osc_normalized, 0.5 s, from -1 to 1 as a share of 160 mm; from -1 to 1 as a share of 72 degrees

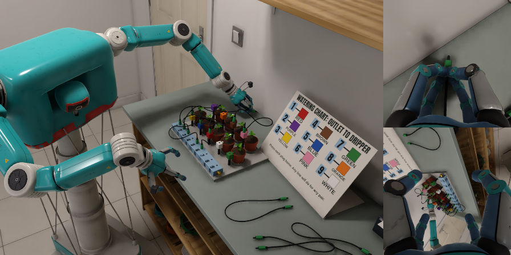R 565 -37 248, 14 63 -76, -99 7 -12, 100, tips 0 -57 124, 57 0 123, 0 57 123, -57 0 123. L 469 712 40, 61 32 -72, 78 -36 50, 1, tips 0 5 118, 5 0 118, 0 -9 120, -10 0 121. Base. Camera 1094 -652 1003, -47 66 -59, 81 58 0

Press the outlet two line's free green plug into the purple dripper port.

[0.000, 0.000, 0.000, 0.000, 0.000, 0.000, -0.60, 0.000, 0.000, 0.000, 0.000, 0.000, 0.000, 0.000, 0.000, 0.000, 0.000, 0.000, 0.000, 0.027, -0.040, 0.405, -0.097, -0.059, 0.129, 1.00, 0.000, 0.000, 0.000, 0.000, 0.000, 0.000, 0.000, 0.000, 0.000, 0.000, 0.000, 0.000, 0.000, 0.000, 0.000]
